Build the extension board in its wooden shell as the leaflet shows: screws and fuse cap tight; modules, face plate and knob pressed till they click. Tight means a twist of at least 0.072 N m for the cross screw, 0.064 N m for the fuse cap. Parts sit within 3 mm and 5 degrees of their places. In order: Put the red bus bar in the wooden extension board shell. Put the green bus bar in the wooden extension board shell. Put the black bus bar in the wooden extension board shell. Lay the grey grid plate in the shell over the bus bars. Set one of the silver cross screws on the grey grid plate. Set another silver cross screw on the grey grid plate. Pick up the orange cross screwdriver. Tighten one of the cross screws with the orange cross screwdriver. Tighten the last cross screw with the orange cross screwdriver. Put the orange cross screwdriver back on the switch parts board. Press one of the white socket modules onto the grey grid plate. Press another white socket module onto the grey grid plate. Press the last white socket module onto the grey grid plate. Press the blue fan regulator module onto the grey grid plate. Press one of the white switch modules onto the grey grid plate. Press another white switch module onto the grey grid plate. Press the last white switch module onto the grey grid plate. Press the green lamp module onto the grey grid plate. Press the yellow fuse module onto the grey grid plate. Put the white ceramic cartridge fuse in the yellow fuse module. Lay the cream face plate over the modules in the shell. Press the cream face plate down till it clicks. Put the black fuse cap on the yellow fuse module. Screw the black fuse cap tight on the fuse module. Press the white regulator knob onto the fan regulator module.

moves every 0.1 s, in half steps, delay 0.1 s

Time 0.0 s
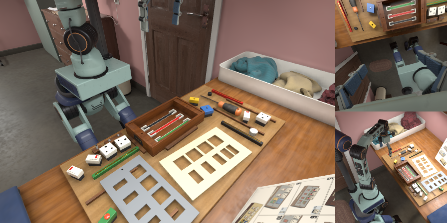C537 R493541425492600502431497428138e412464443

hold
B503503495
B511509481
B520517464
B528523452
B530525448
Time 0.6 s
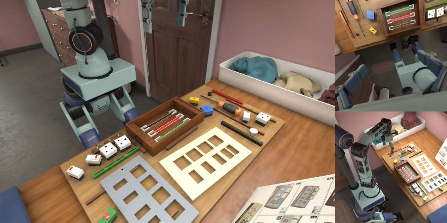C537 R499541419493600503426497433138e417464442

B528524451
B522519461
B513511477
hold
hold
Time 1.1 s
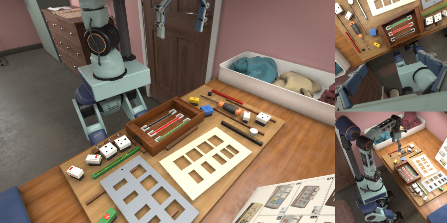C537 R509541404493600504417496445138e434464439

hold
hold
hold
hold
R522500511500498500460
R548500523499498498460
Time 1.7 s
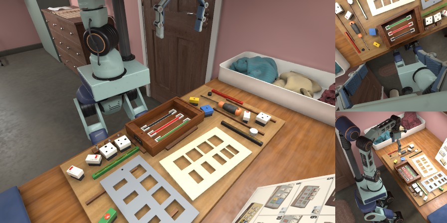C537 R509541405493600504417497444138e434464439

R576500536499498498460
R595502546499496498460
R609510550499494498460
R613520552499494496460
R607540551499494496460e583520491
